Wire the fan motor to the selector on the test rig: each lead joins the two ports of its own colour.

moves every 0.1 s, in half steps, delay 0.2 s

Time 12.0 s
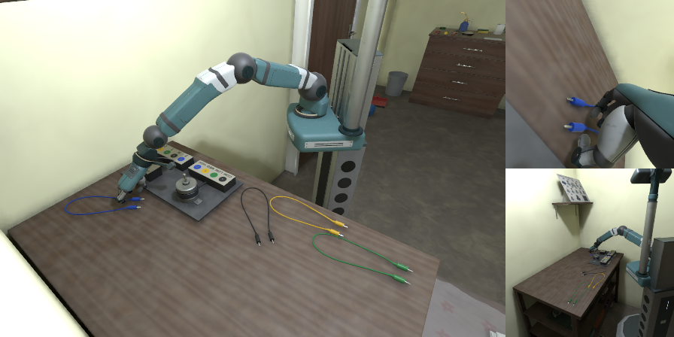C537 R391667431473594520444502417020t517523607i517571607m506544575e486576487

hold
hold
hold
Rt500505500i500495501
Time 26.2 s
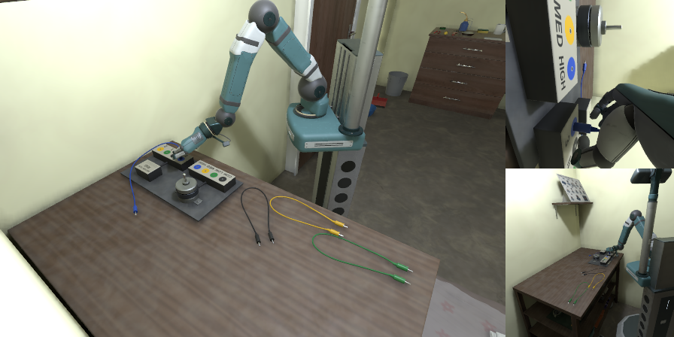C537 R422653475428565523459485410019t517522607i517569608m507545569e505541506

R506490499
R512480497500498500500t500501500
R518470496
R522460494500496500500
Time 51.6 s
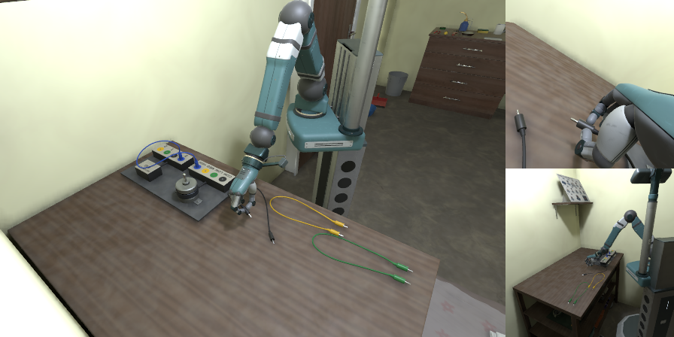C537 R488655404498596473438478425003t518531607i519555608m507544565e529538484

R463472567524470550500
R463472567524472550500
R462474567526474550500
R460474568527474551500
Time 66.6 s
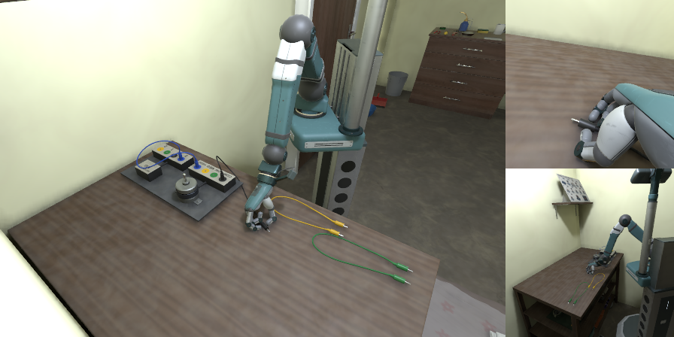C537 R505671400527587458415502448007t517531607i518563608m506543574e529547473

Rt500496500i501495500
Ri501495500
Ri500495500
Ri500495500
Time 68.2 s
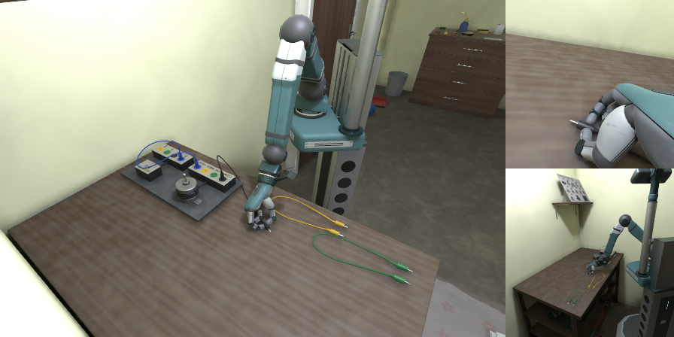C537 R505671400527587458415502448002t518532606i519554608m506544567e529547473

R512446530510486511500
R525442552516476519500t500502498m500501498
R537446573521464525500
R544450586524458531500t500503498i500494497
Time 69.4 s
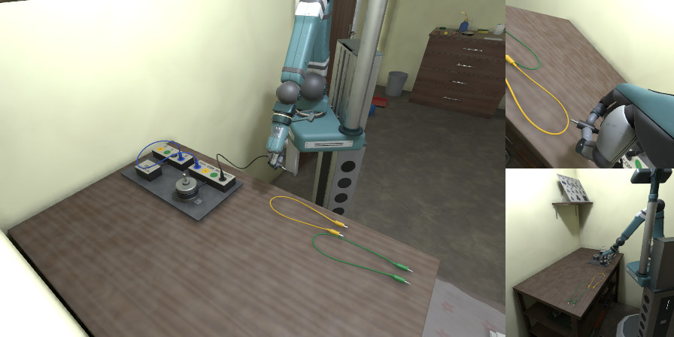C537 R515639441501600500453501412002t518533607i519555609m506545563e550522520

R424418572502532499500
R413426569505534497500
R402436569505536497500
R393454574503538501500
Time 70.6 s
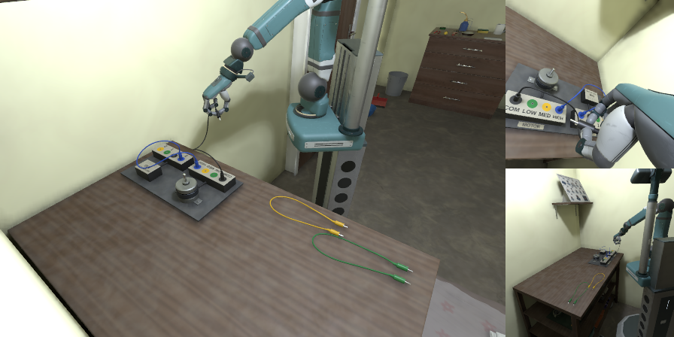C537 R460615484500600501408500460002t518533607i519555609m506545563e559522530

R418534504526466532500
R427532495530462534500
R429528492531460536500
R431526491533462535500
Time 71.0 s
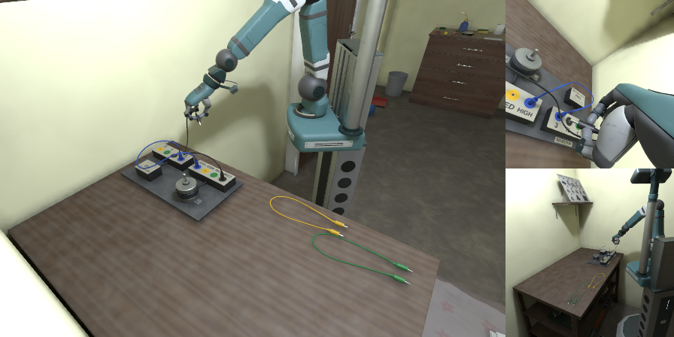C537 R441622487480597514418491443002t518533607i519555609m506545563e543522524

R432524488533464535500
R434532487535466536500
R435546489535468536500
R445562491529476528500
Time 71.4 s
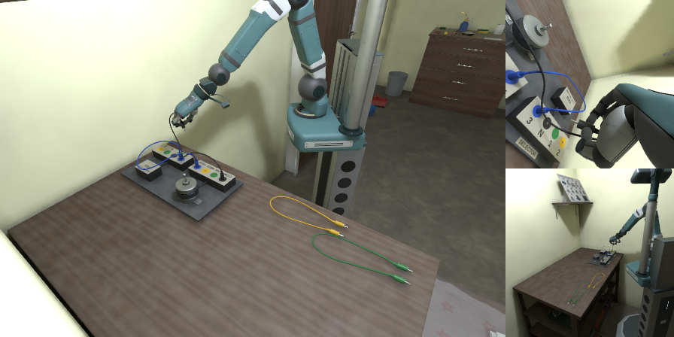C537 R426627485452584526439490421002t518533607i519555609m506545563e530525519

R463578493517486516500
R475576494506494508500
R478564495
R480544496t500506497i502491496
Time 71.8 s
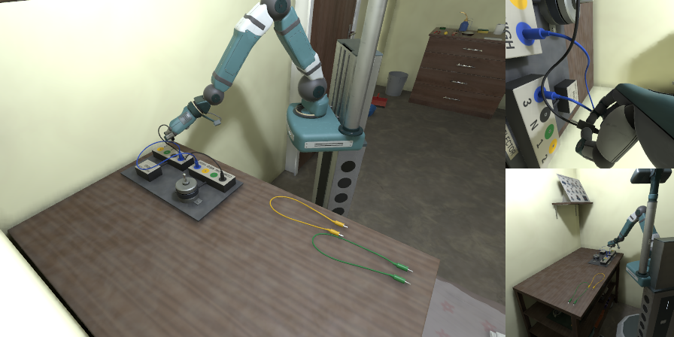C537 R415640484435569531453495412002t518533607i519555609m506545563e515533514

R488528497
R493514499
R497506499
R500502500500500500500t501507496i501490494
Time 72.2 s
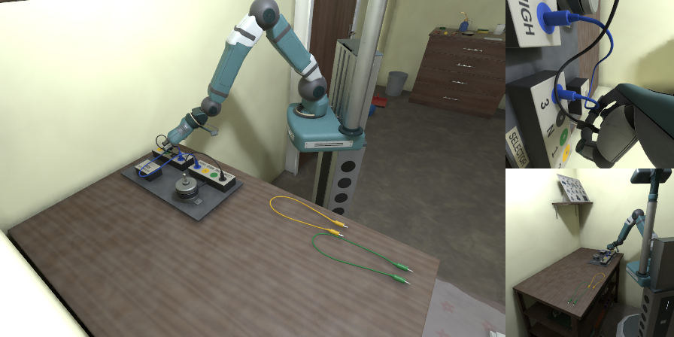C537 R411648483434568531453495412002t518533607i520555609m506545563e506539511

hold
hold
hold
hold
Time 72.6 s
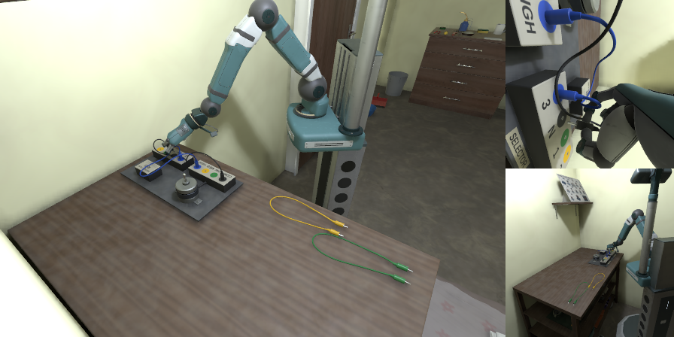C537 R411649483434568531453495412001t517533608i525554610m506545563e505539510

Ri494492495
hold
hold
hold
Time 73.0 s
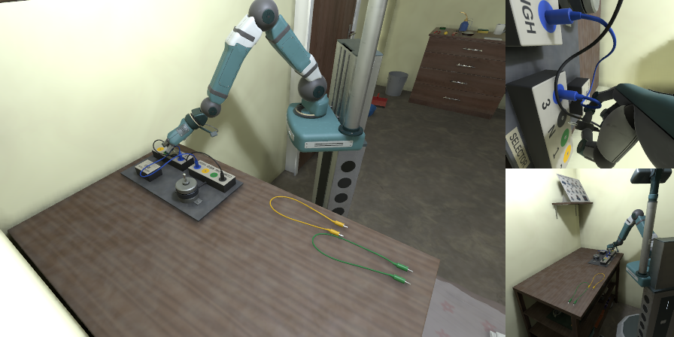C537 R411649483434568531453495412001t517533608i522554609m506545563e505539510

hold
hold
R503504501
R504508503501500502500
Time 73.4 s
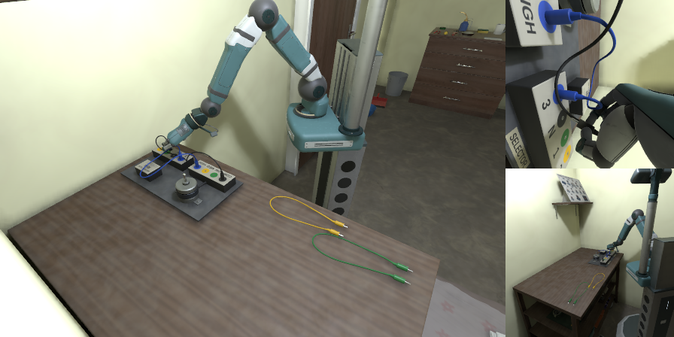C537 R411649483434568531453495412001t518533607i519554609m506545563e505539510

R504512503502498504500
R501512502
R498510501501500502500
R496508500
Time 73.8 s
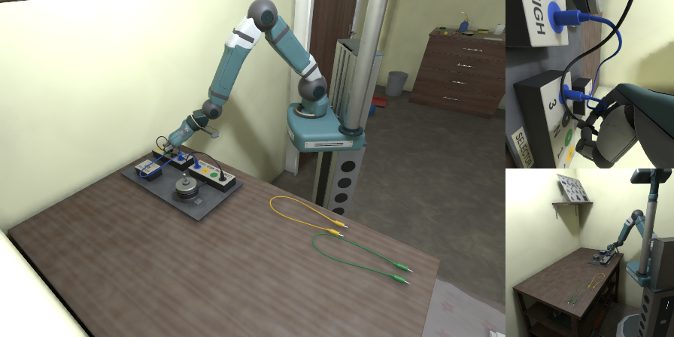C537 R412651483433567531454495411001t518533607i519554609m506545563e504540510

R496508500
R500506500
R502506499500500500500
hold
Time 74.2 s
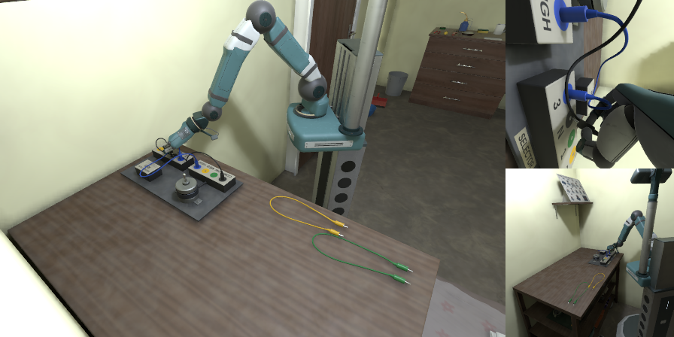C537 R411652483432567531454495411001t518533607i519554609m506545563e503541510

hold
hold
R504500498t501508496i502489494
R507498497501500497500
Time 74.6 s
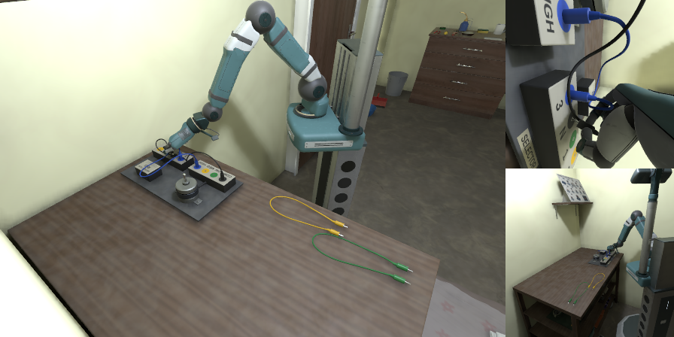C537 R411653483432567531454495411001t517533607i519554609m506545563e502542509

R511500495500500496500
R513502496499500494500
R513504496
R508504498500500496500
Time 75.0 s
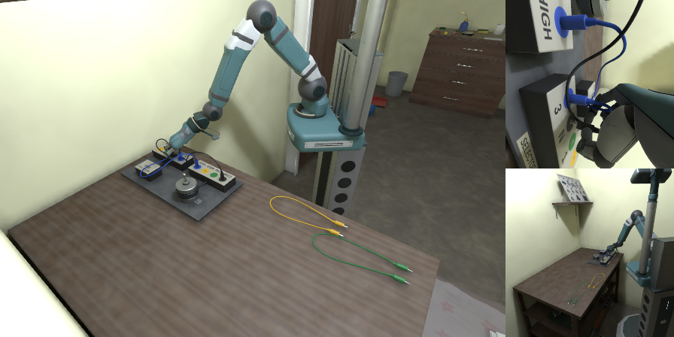C537 R413652482434568531454495411001t517533607i522555610m506545563e503541509

hold
R503504501
hold
hold
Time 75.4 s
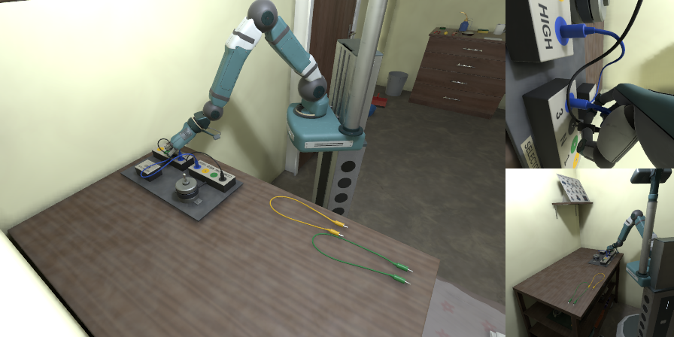C537 R414653481435570530454496411001t517533607i522555611m506545563e504540509

hold
R504506503
R504508505
hold
R502506504
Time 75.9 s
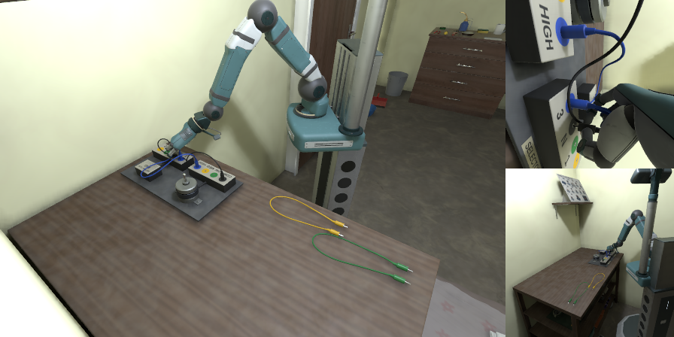C537 R414653481435570530454496411001t517533607i522555610m506545563e504540509

hold
hold
hold
R503506501
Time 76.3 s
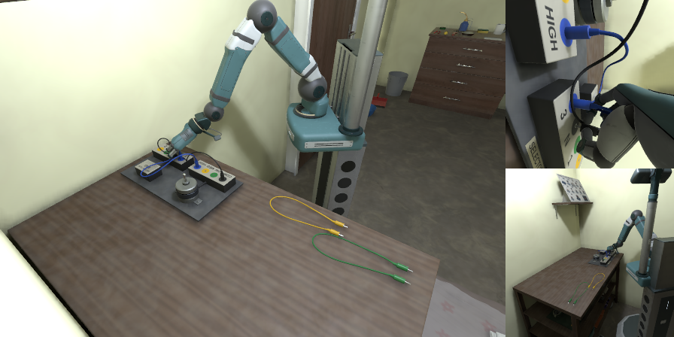C537 R415654482435570530454496411001t517533607i522555610m506545563e504541509

R505508502
hold
hold
hold
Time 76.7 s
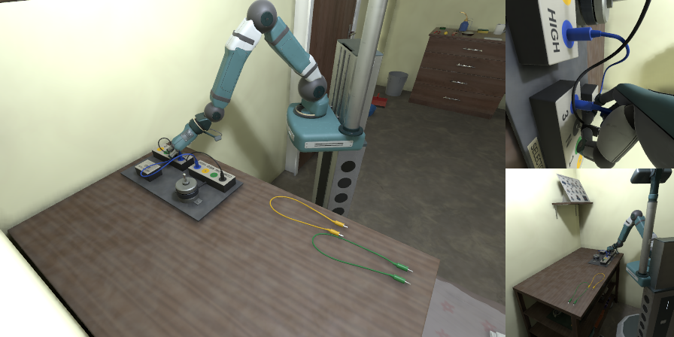C537 R415654482435570530454496411001t517533608i522555610m506545563e503541509

hold
hold
R499506503
R499510503
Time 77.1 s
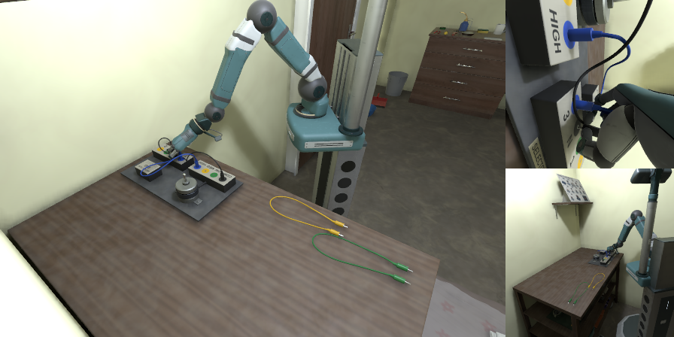C537 R415654482435570530454496411001t517533608i522555610m506545563e503541509

hold
hold
Rt501507496i499491495
Rt501505497i498493496m500500502
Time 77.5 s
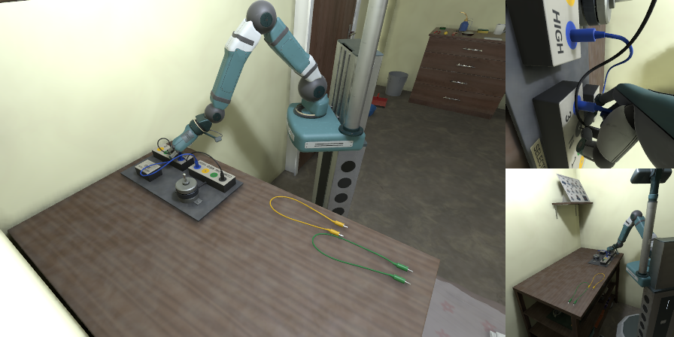C537 R415655481435570530455496411001t517533608i522553609m506545563e503541509

hold
Rt500504499i498498499m500500503
hold
Ri500497499
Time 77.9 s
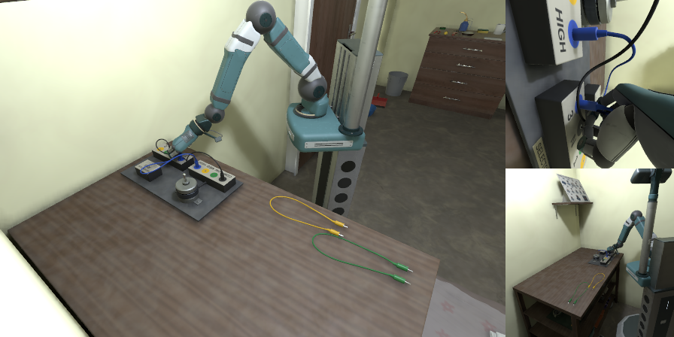C537 R415656482435570530454497411000t518536606i520548606m506545564e503542509

hold
Rm500500502
hold
hold
Rt500501499i500502500m500500502
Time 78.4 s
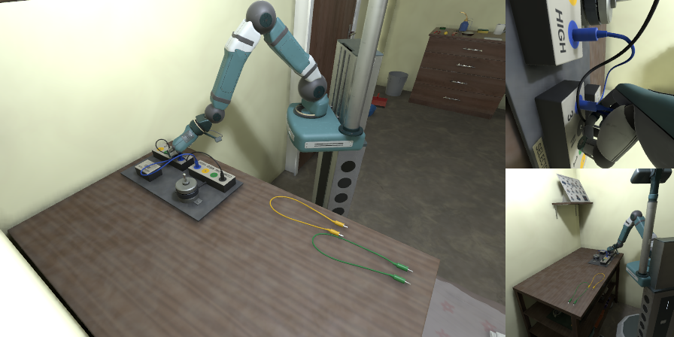C537 R415656482435570530454497411000t518537606i520548606m506544566e503542509

Rt500495501i498511501m500499505
Rt500491502i498517502m500500504
Ri498517502m500501504
Rt500495500i498514501m500500502
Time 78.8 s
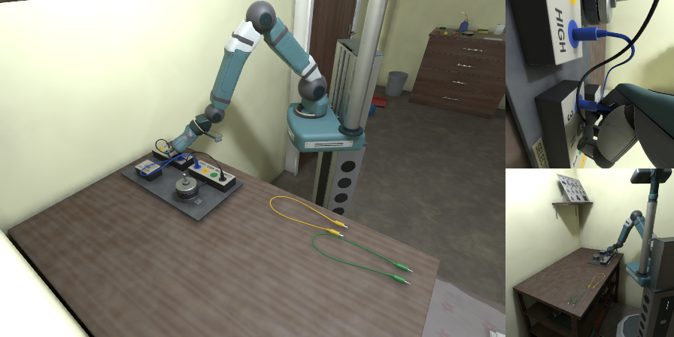C537 R415656482435570530454497411000t518535606i519553606m506544570e503542509

Ri499507500m500500502
Ri500502500m500499502
Ri500498500
hold
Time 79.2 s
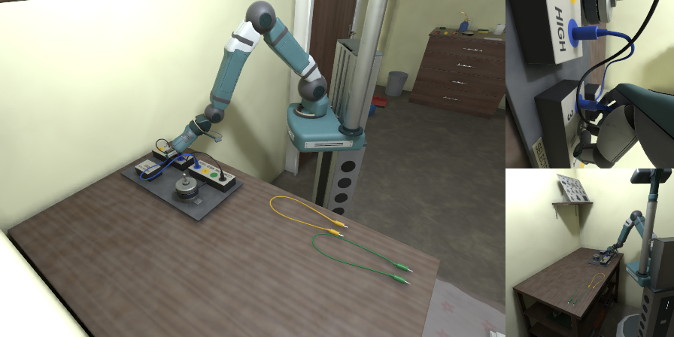C537 R415656482435570530454497411013t517528607i517569608m506544574e502542509

Ri500498500
R500496500
R500492500
R500490500
R500492500
R500494500
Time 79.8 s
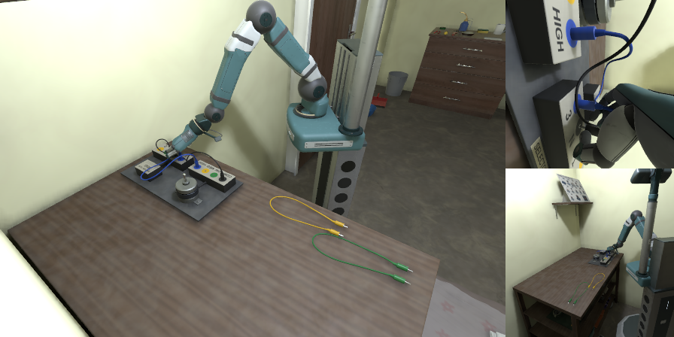C537 R415655482435570530454497411012t518528607i517566608m506543574e503541509

hold
hold
hold
R496498502
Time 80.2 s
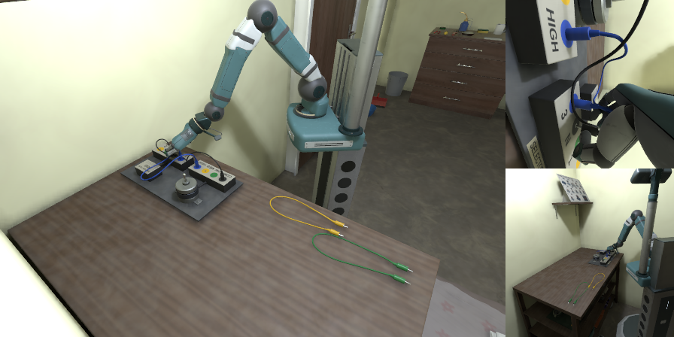C537 R415654482435570530454497411012t518528607i517566608m506543574e504540509

R492498502502500499500
R488496503504498498500
R488496503505498497500
R491496504
R493498503502500499500
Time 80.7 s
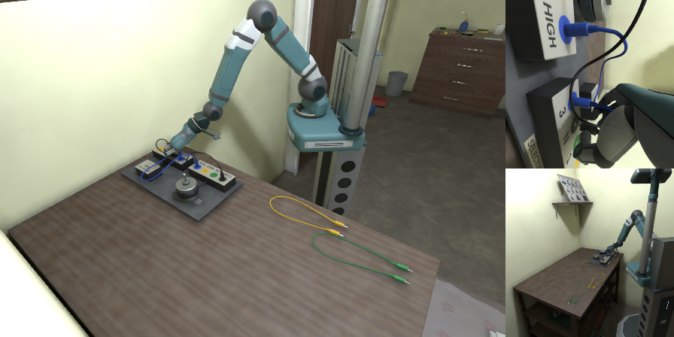C537 R414653482436570531455498411012t518528607i517566608m506543574e504541509

hold
hold
hold
hold
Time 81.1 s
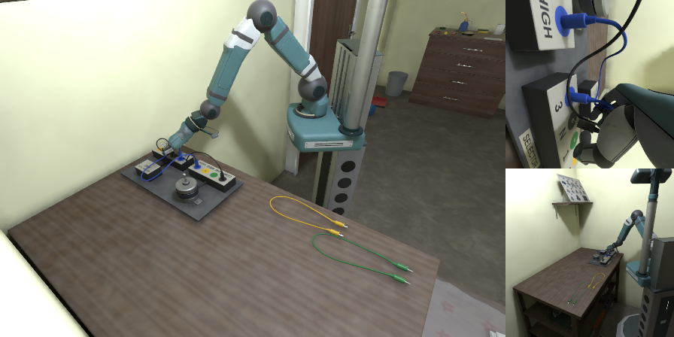C537 R412653483436570532455500411012t518528607i517566608m506543574e503541510

Rt500504500i501495500
hold
Rt500504500
Ri500495500
Rt500502500i500495500
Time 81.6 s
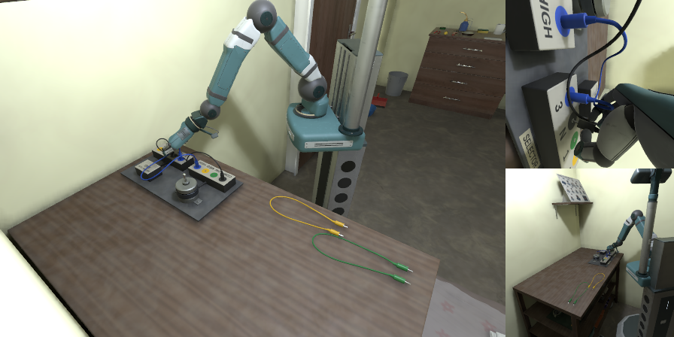C537 R412653483436570532455500411008t518530607i518563608m506543574e503541510

Rt500498500i500495500
Rt500496500i501495500
Rt500501499i500498499
Rt501506498i501497498m500500498
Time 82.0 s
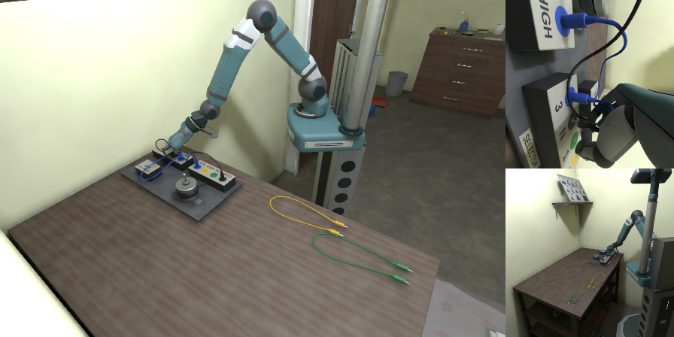C537 R412653483436570532455500411003t517532607i518558608m506543574e503541510

Rt501509496i501495496m500500497
Rt501508497i501494497
Rt501507497m500500497
Rm500500497
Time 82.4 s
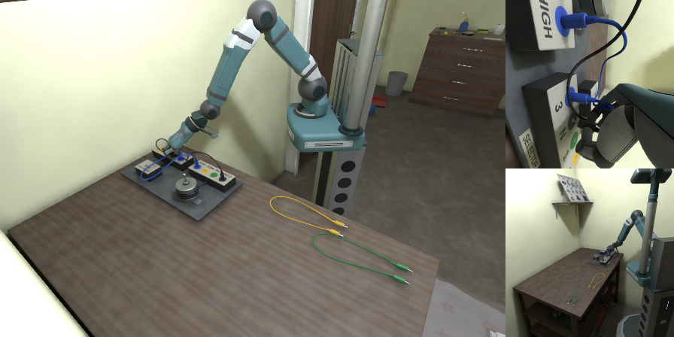C537 R412653483436570532455500411001t518533606i519556607m507543572e503541510

Rt500507497i501493497m500500497
Rm500500497
Rt501507497m500500497
hold
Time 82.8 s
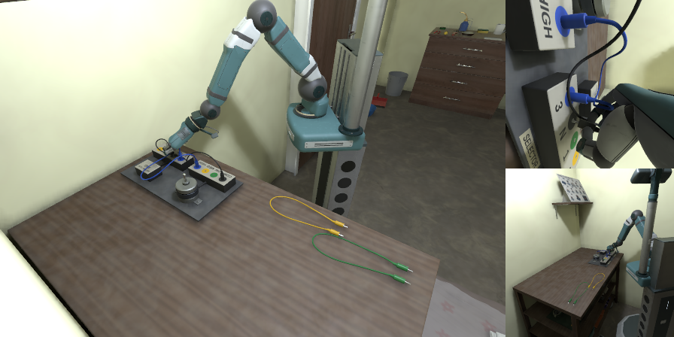C537 R412653483436570532455500411001t518534606i519556608m507543569e503541510

Rm500500497
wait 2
R504500500504494509500t501510495i502490495m500501498
R508500498510488520500
R508500498512486525500t501511495i502490494
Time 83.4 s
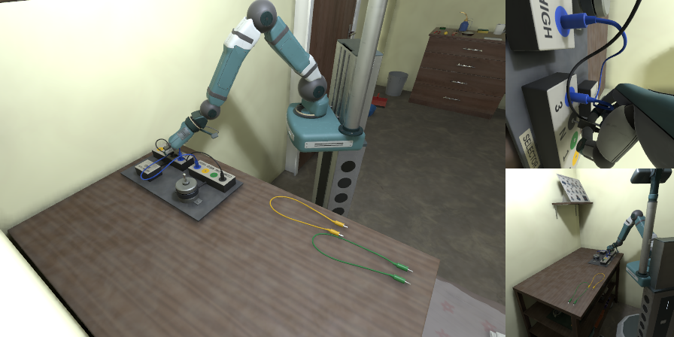C537 R412653483436570532455500411001t518534606i519556608m507544564e503541510

R508502498513488523500m500501499
R506504499511490519500
R504506500509494514500
R503506501503496507500
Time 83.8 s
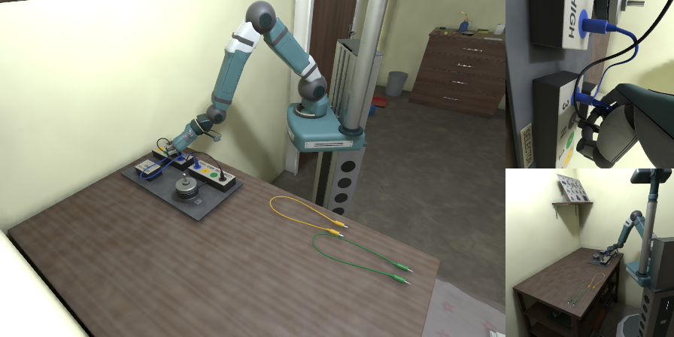C537 R413652482424557531463501407001t518534606i518556608m507545563e502542508

hold
hold
R503508501498500501500t502513493i503487492m500500501
R503510501496502502500t503520488i505481487
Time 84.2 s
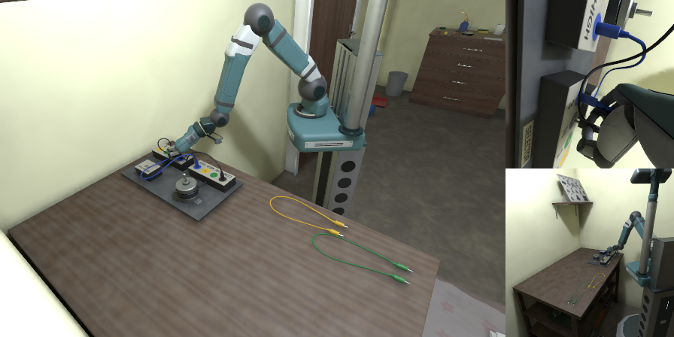C537 R413652482419550531465502406001t517535606i518556608m507545562e501543508

R503514501496502502500t503523485i505478484
R501512502
R501514502i505478483
R501516502t504523485m500500499
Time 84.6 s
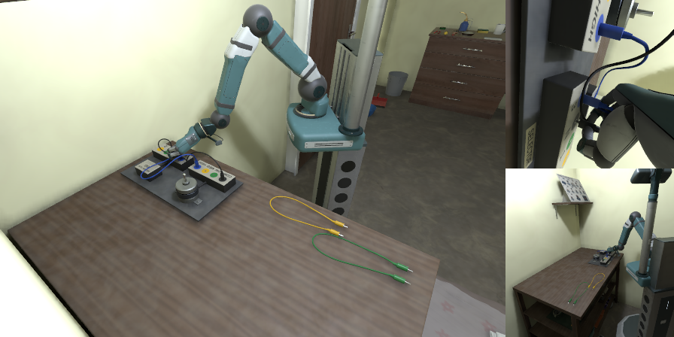C537 R414653482419550530465499406001t517535606i518556608m507545563e500544507

R501518502
R502518504
R502518504
R502518504
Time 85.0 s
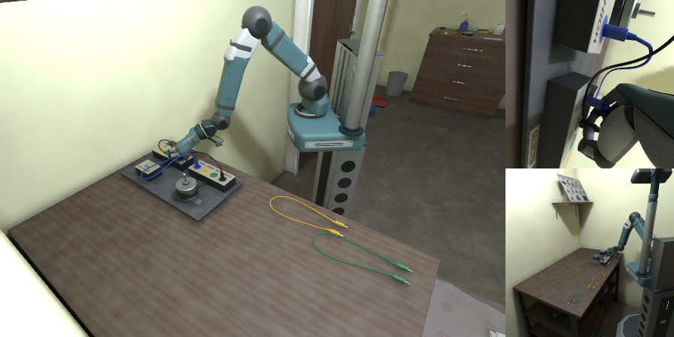C537 R414654482418549530465499406000t516536606i518557609m507545563e499545507

hold
hold
R501508502
R500500500
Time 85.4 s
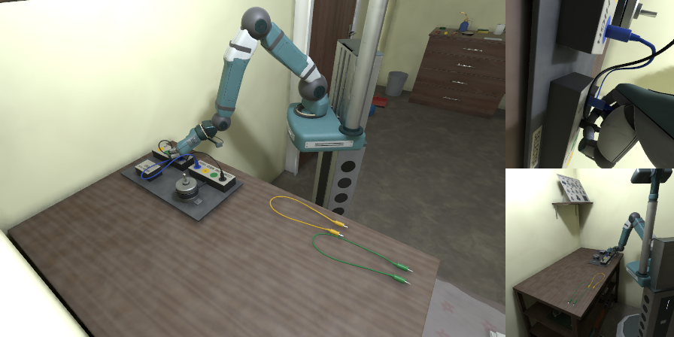C537 R414655482418549530465498406000t516536606i518557609m507545562e498546507

R500496500
R500494500
hold
hold
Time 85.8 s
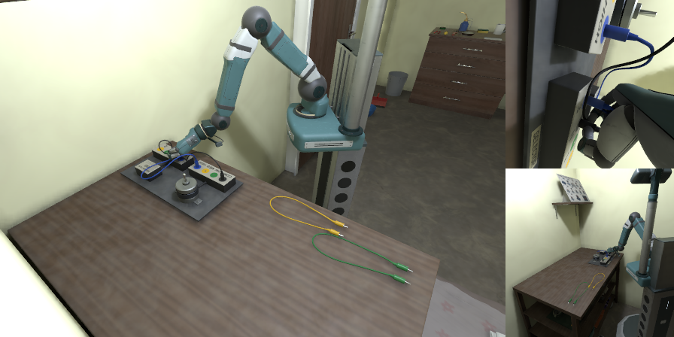C537 R414655482419550530465499406000t517535606i519556609m507545562e499545507

R500500500
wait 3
Ri505477483
R500498500t503519489i504482487m500499502
Rt501506497i501496495m500498507
Rt500494500i499508499m500500508
R500498500t500491500i499511499m500499510
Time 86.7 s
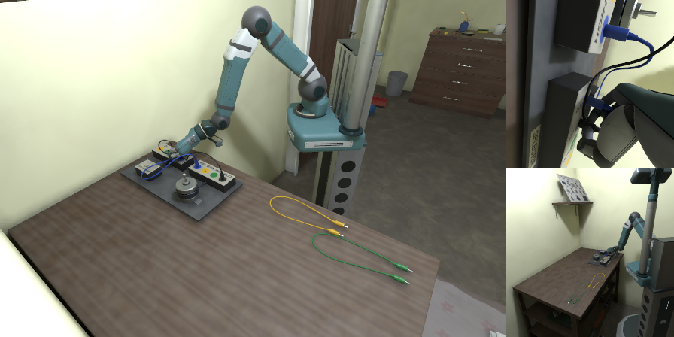C537 R414654482419550530465499406000t518535606i518556609m507545563e499545507

Rt499490501i498512500
Rt499494500i499507500
Rt500498500i500502500
Rt500501500
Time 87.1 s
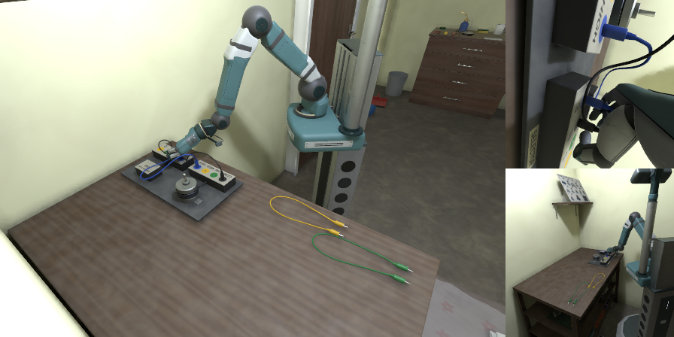C537 R414654482419550530465499406014t518526607i517567607m507543574e499545507

Rt500501500i500499500
R502500499
R506494499500500500500
R512484497500498500500
R521474492
R529464491500496500500
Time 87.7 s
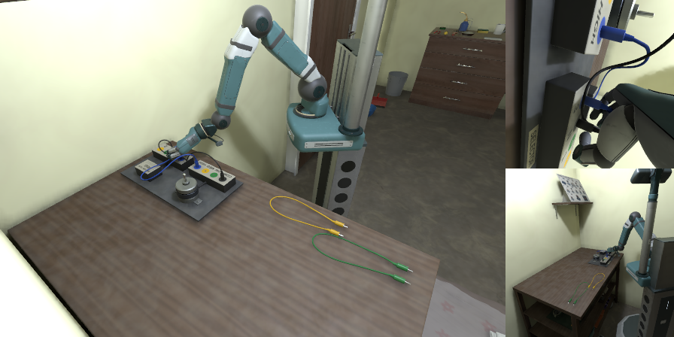C537 R414653482419550530465499406014t517526606i517568607m507543574e500544507

R534452488499496498500
R535440485496496497500m499501500
R538426482493498495500
R541416478489498492500i500499501
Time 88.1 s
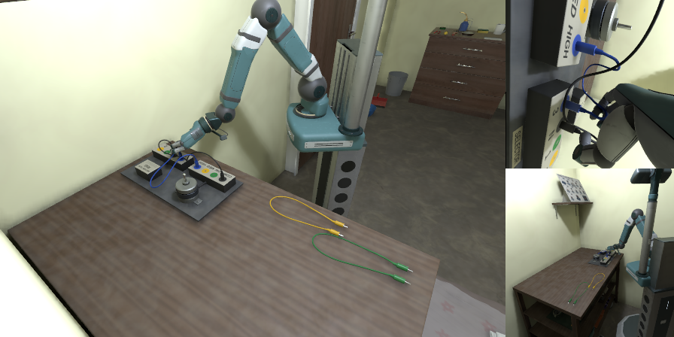C537 R420645480418551527468499405014t517526606i517568607m507543575e507538509

R556420469484500485500
R577436456479500479500i500499500
R592472447474498475500
R601508442474498473500
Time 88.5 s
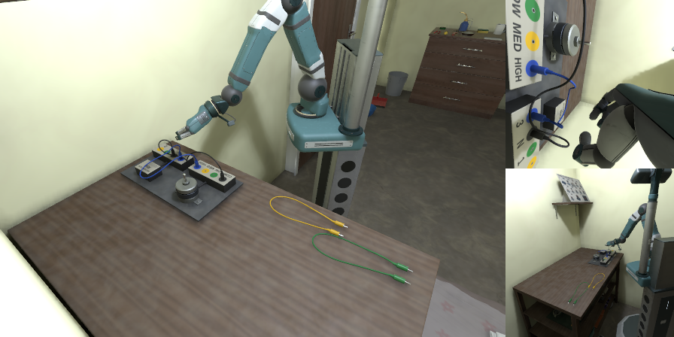C537 R431629474422559522468492406014t517527606i517567608m506544574e524528514

R604528439474498470500
R605534436476498469500
R605534436478496468500
R606534435478496468500
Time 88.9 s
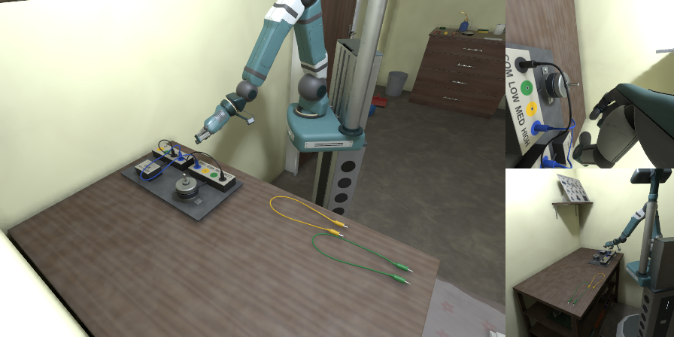C537 R452631462435576508467482407014t517527606i517567608m506544574e537524516

R606534433480496468500
R603534432482496467500
R605536432485496465500
R607536433487496464500
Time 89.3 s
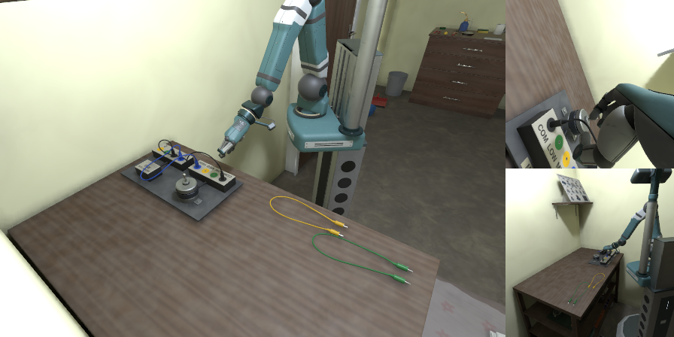C537 R474638449454588495464476410014t517527606i517567608m506544574e540524515

R611536435489496463500
R612536437490498465500
R610536438492498466500
R611538435494498465500
